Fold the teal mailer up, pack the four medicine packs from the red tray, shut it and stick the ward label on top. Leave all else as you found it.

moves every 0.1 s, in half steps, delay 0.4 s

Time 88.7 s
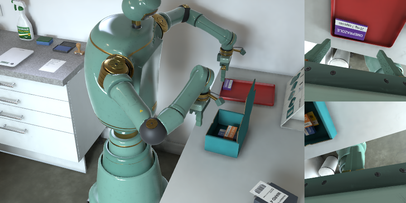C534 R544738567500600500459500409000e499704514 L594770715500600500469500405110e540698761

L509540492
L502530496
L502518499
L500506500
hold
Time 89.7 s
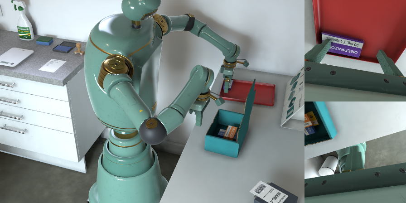C534 R544738567500600500459500409000e499704514 L599785711500600501469501405110e546708755

L493500476
L493498481
L497486495
L499472514
L503468536
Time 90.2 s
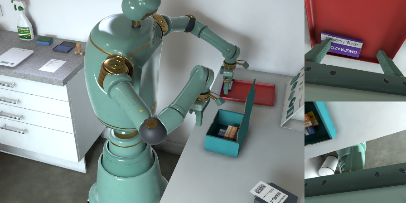C534 R544738567500600500459500409000e499704514 L598785706500600501469501405110e547709754

L503472545
L503484533
hold
hold
hold
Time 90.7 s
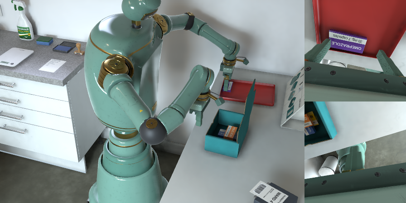C534 R544738567500600500459500409000e499704514 L598779711500600500469500405110e545705757

L503502501500498500491
L504504502
L507508503
L505510504
L504516502
L502522503
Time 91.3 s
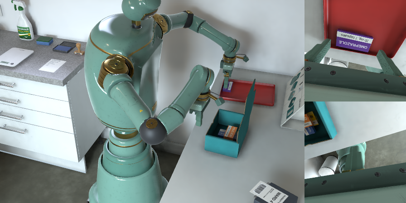C534 R544738567500600500459500409000e499704514 L599779713500600500470500405101e545705757

L501528502
L500530500
L500518500
hold
hold
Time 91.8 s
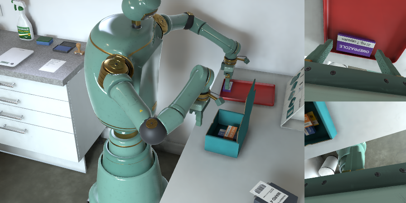C534 R544738567500600500459500409000e499704514 L600783713500600500470500405101e545707756

L498500501500500500474
hold
hold
hold
hold
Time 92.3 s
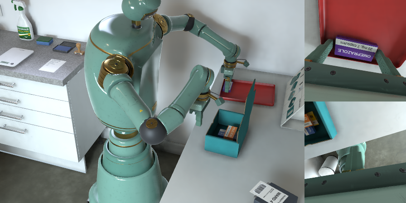C534 R544738567500600500459500409000e499704514 L600787713500600500470500405097e545708756

hold
L500462493
L501424486
L500406469
L500412453500502500500
L502424433500504500500
L501440416498506501500
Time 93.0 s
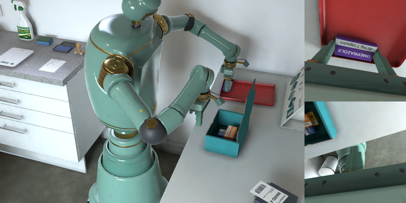C534 R544738567500600500459499409000e499704514 L600782713500600500470500405087e545705756

L501460401498508501500
L504474393500508500500
L500484388500508500500
L498486387500506500500
L489490388498506501500
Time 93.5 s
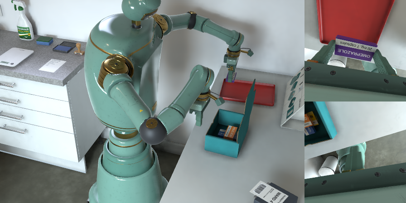C534 R544738567500600500459499409000e499704514 L601762697500600500467500406087e554706750

L481492390
L473494393499504498500
L468496391
L466500392
L466500392498502501500
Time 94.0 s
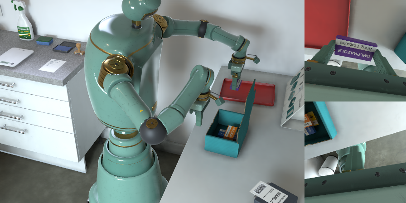C534 R544738567500600500459499409000e499704514 L600759668500600500461500408087e567710730

L466502392e516510406
L466504392e510512403
L467506394e504508402
L469506393e499504401
L469506393e491504398
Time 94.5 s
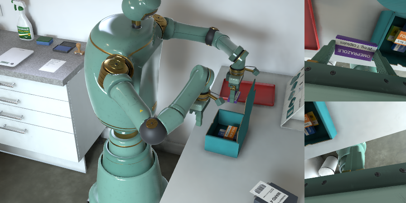C534 R544738567500600500459499409000e499704514 L592759639500600500459500409087e575711707

L470506399e486504403
L481502437e489502439
L493500476
hold
hold
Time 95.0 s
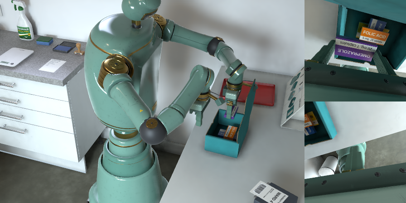C534 R544738566500600500459499409000e499704514 L584760611499600501459500409087e574712680

hold
hold
L502532492
L504564484
L502574485
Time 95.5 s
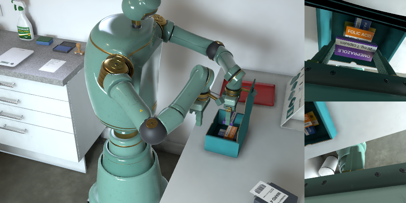C534 R544738567500600500459500409000e499704514 L582761605500600500459500409087e574712677

L502562492499500498514
L501538497
hold
hold
R502500499501496497540 L499492503
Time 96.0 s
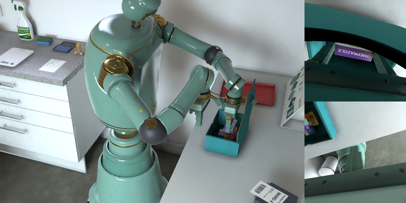C534 R544738566500600500459500409000e499704514 L583772602499600500459500409087e570720674

R516498495503472489540 L495458508
R530496491504444479533 L494422517
R535496488504432472500 L499412538
R538498489506430471500 L506424557500502500500
R538498489506430471500 L516440574500506500500e522472571
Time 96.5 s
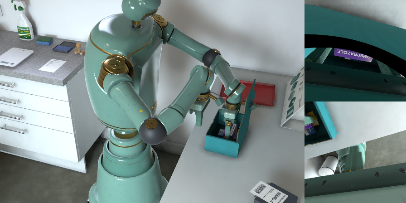C534 R545738566501600500462501408027e499706514 L583774602500600500459500409101e571719675

R539496488504430472500 L522448583497512499460
R544496488506430471500 L525446576489528497460
R553494487509430472500 L525438565485544495460
R563494485511430472500e522542545 L522434552480556493476
R575490481514430473500e542520543 L521430543476562491500
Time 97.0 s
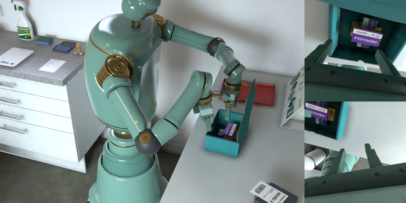C534 R555737563522597514524508403045e494723518 L585756616501600498456499410101e577710691

R584488480515432475500e561500543 L520428542475566489500
R580486482514436477500e564480534 L521428539475566489500
R550490491509458483500e544478518 L523430526473566490500
R519494496 L521432508472566489500
L520430483471564490500e503510477
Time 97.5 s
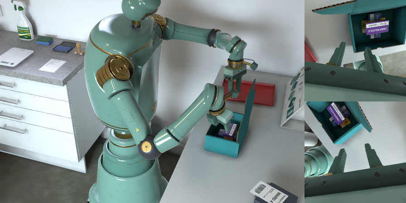C534 R571735559527587541578505438045e501732529 L590739630503598479422489439045e575709711

L521434462469564491500
L525440445469562491500
L530448438472556491500
L537462429474546495500
L539476425476536498500
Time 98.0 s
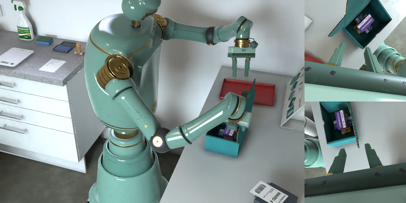C534 R580734557524582552591500459045e507729532 L596720632492589455401490497045e574711710

L526490450486520499500
hold
L500500500499498498500
hold
R501502502 L500502496
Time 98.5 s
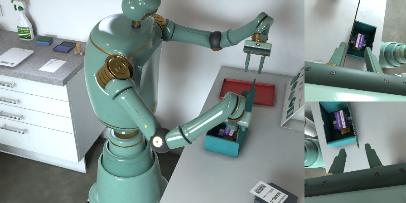C534 R580734557524582552591500459045e507729532 L606710615473577442409499541045e577706690

R512520512502500503500 L500520481501498502500
R522538524503502505500 L497542467502498503500e489524467
R521548532 L494550462e486532464
R516544530 L489544467501500502500e486530473
R509526518 L490526480
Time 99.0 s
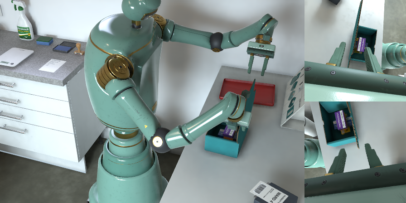C534 R581734558524582552591500459045e508730533 L606711614473577441409500541045e577707688

hold
hold
R497498499500502500460 L498498501500500500460
R498500501500500500460 L498498501500500500460
R498500501500500500460 L498498501500500500460
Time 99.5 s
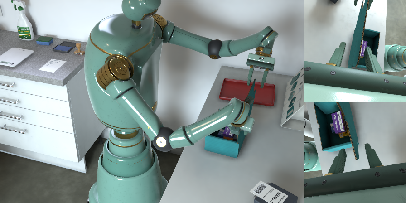C534 R585744564522582553591502458045e510735540 L605721606472577442409497541045e574713682

R498498501500500500487
R498498501
hold
hold
hold
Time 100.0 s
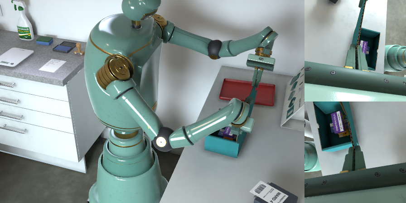C534 R585744564522582553590503457002e509735540 L605721606472577442409497541003e575713682

hold
R498496501
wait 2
L500500500
hold
L498500501499498494500
L490502503490498476500
L481504507479498454500
L474508511475498443500e457598533
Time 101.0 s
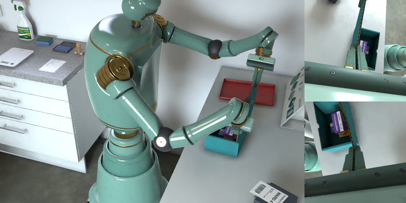C534 R585744564522582552590503457002e509735540 L605721606471576442409497541002e575713682

L474512511474500441500e441604522
L476516507473500439500
L478520506473500439500
L478524506474500441500
L479526503475500443500e389594497
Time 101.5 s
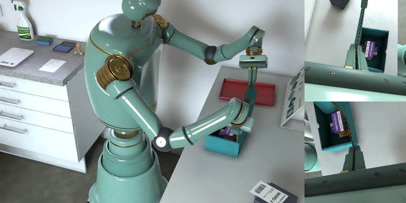C534 R585744564523582552590502457002e509735540 L601721608496572431414532538003e566731689

L482528501475502443500e379582496
L484530500475502443500e374570503
L486532499475502443500e377554513
L486534497475502443500e391540521
L490534495475504443500e413526529
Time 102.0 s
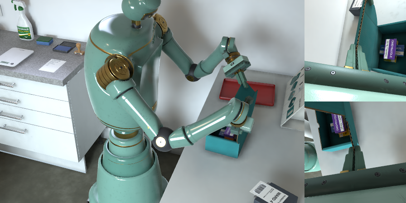C534 R585744564523582552590502457002e509735540 L596725611530545416445580524002e540756690

L492532495478504448500
L495524496488502468500
L496512498500502493538
L494494501513502522500
L491478512523502547500e542492484
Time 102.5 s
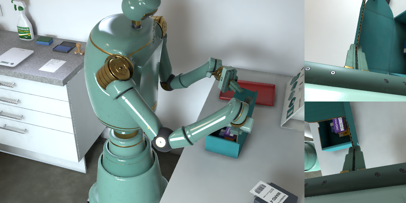C534 R585744563523583552590502457002e509735540 L594732612544502410496600501002e515765696

L490466541524500551500e557486506
L487466568523498547500e569478541
L496472586523498547500e586464574
L512480593524500551504e604444596
L531492584525500557500e619420597
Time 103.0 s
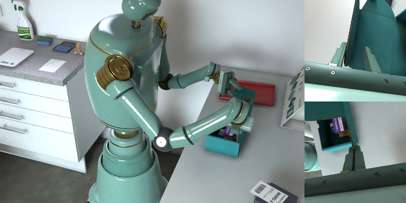C534 R585744564522582552591502458002e510735540 L592730614543512410485599506041e520764697

L546498568531500563500e622398583
L555504549533498567500e617386556
L559508532535496566500e606384525
L561514517535496566500e593392491
L560518503534494564500e582400462
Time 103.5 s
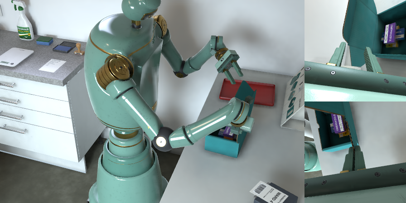C534 R585744564522582552590502457002e509735540 L595726635529548417443578525045e546748718

L554528484531494556500e567420437
L543536467528494546500
L524544458520496533500
L506548459511498519500
R498498501 L495548464
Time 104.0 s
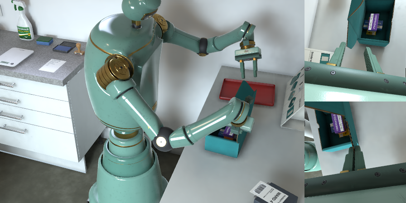C534 R585744564522582552590502457002e509735540 L610730640492578438411523539045e569721714

L489542469503500501460
L490528480501500497460
L496510493499498498476
hold
L499502498500500500500
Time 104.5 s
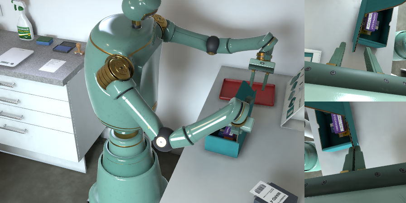C534 R585744564522582552590502457002e509735540 L615742630475582448408497539040e573719701

hold
hold
hold
R489498509498526497500 L485502502498474497500
R479500515496550493500e451552511 L474502506498448492500
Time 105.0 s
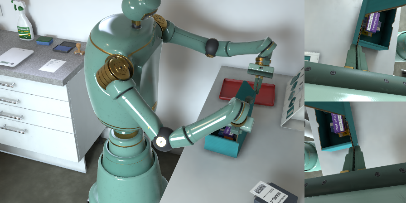C534 R585744564522582552590503457002e509735540 L614744629476582448408497539002e573720700

R469500523498562492500e444560519 L465504507497438490500e456554571
R475502524499562494500e452552524 L465504504496438493500e458546555
R479502524500562493500e459546529 L467506499496438493500e461538544
R480504526500562493500e466542537 L467506496494438494500e466532532
R482504529500564493500e474538546 L466508494494438494500e471530517
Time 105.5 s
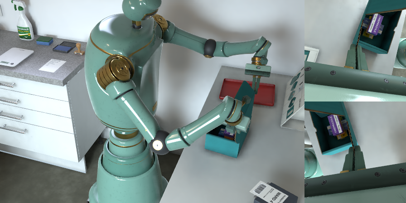C534 R582744566537582544578499438002e501743542 L610744630492582443401501515002e567727711

R485506530499562491500e481534553 L468508493494440494500e475532501
R488508531501560490500e483534561 L469510491491440493500
R488510531502560487500 L468512489490440492500
R489510532502560485500 L468514486488440491500
R491510531503558482500 L470514485485442490500
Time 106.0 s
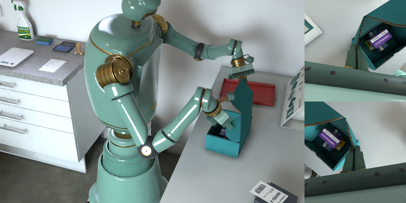C534 R576744572561578515530494405002e493754552 L602745629530578445409505458002e558736718

R495510531505558481500 L472514484485442490500
R495512531507556480500e492512556 L474516483482444490500
R491516528504550472500e482510529 L473520486478450483500
R487522524499540463500 L472528491475458473500
R481532519488522453500 L472538503474476460500
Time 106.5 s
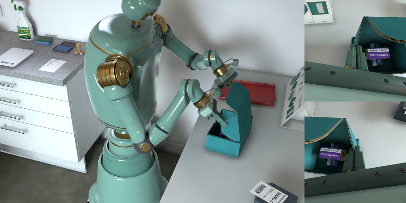C534 R574747580570568479475496403002e488760570 L595747626563568461446503416002e549749706

R474540515477506446500 L472548512475492447500e486496578
R474548511471496443500 L475554517478502441500e496488579
R478546506471494447500 L480552514482506446500e491492552
R485530502480494467500 L488536507490504464500
R494510501
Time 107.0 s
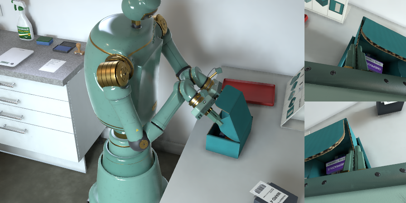C534 R571753586577542452444510418002e479763566 L588753624587541474477489403003e539755709

R498500501 L498504501
hold
L501502502503498501520
hold
hold
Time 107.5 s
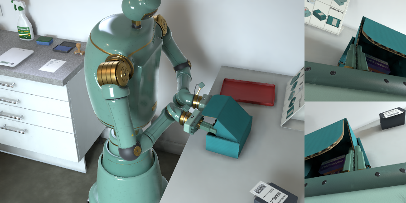C534 R567762587586510451450513415002e475761557 L584762626595509469470486406002e538754716

L497500499500500500500
L495498503500502500500
L475496524504508500500
L459494545509514499500
L485492560518520499500e522446587
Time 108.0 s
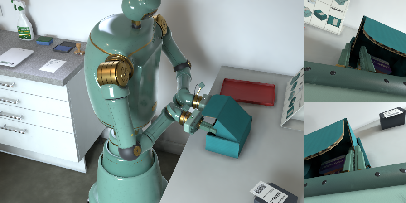C534 R567761587586510451450513414002e475761557 L584762626595509469471487405023e537754715

L526490563528524500500e547416593
L551484546540532501500e561396582
L552478525550538502500e562388565
L550472514555542502500e557382552
L547470509558544503500e548382541
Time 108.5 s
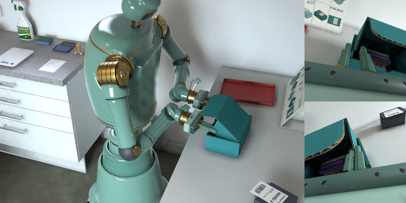C534 R567761587587510451450513414002e475761557 L580761636590512459459496409022e541743732

R500498500501500497500 L542468508558544503500e540390527
L533464504558546503540
L511458498558546503540
L491450493558544503540
L475446489559544502522
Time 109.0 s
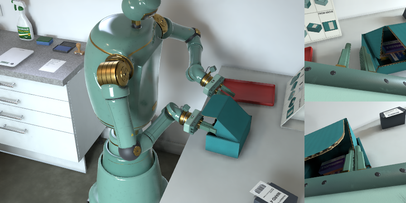C534 R567761587587510451450513414002e475761557 L593755641571538441430533437022e555714745

L468446486559546502500
L465450484558546503500
L462454476553542503500e544422429
L458470453541530503500
L452486428529520501500
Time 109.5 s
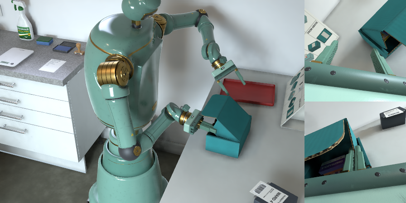C534 R567761587587510451450513414002e475761557 L593743640546570445414551492080e563692741

L449500411519512500500
L449508407512508500500
L456522419506506499500
L467534438
R498500501 L484544461
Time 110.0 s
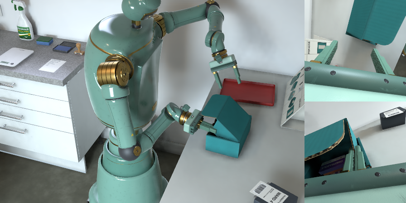C534 R567761587587510451450513414002e475761557 L582735629531588463418544536080e575678718

R498500501499500498520 L496548477500500500500
L501532490
L501512497
hold
hold
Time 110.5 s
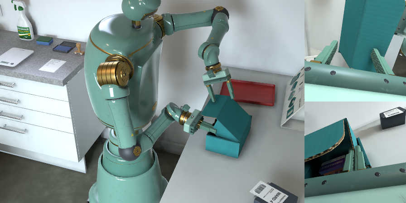C534 R567761587587509451450513414002e475761557 L574744612530589466419542540080e579681698

hold
R466496509495500503500
R435492509491498508500e462502490
R437492484490492515500e459488455
R462492448493486523500e467470422
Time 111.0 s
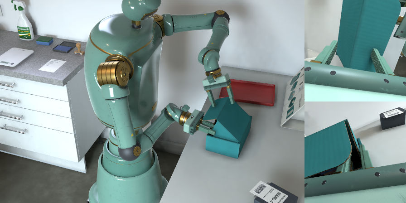C534 R567761587587509451450513414022e475761557 L574746611530589466419542540080e579682698

R498488422504484535500e482458408
R524482416521484546500
R538476424531484551500e511470452
R543474435538486552540e524492490
R540474450544490553540e551508523
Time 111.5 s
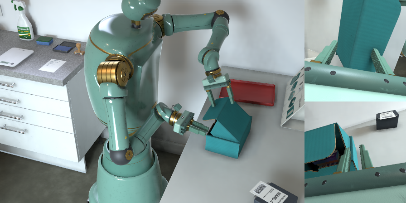C534 R556760579588522458457501410022e466757543 L574746611530589466419542540080e579682698

R537476464545490555540e585500526
R534476475547490556540e608478512
R534474482548492557500e618452490
R534474487548492557500e609426468
R535474488547492556500e595408457
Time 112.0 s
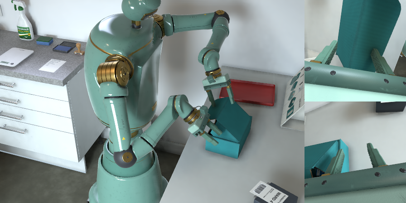C534 R567753563569570484465513407063e477753540 L574746611530589466419542540080e579682698

R539480500540494548500e584414473
R547490516530496538500e578432502
R560508538515498526500e575454532
R572522557502498515500
R577532570495500508500
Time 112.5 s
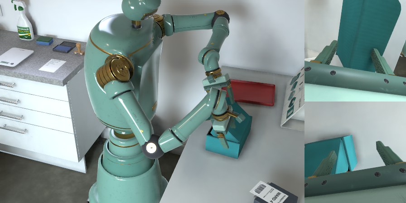C534 R577747560526594521461531413094e504735534 L574746611530589466419542540080e579682698

R575536574492500502500
R563550567493500500500
R548568557495500499500
R528584546
R509586539
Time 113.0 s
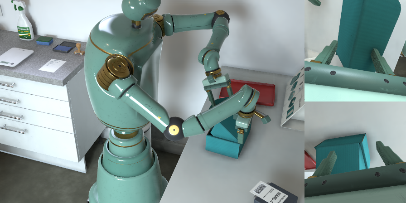C534 R596753574511596525457528414094e523726550 L574746611530589466419542540080e579682698

R491570531
R477550528
R478528518
hold
hold
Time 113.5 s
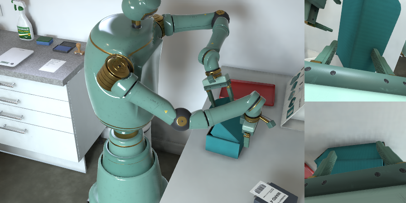C534 R602771585511597523457526413094e525729562 L574746611530589466419542540080e579682698

hold
L500516500
R498500501 L502532499
L509538495
L518532491500500500493
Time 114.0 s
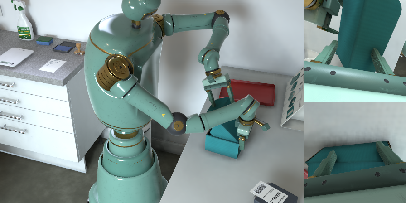C534 R599774587512597523457526413094e522733562 L574746611530589466419542540080e579682698

L523530488
L523530488499500498486
L515532493
L506532499500500500500
L497530502502500503500
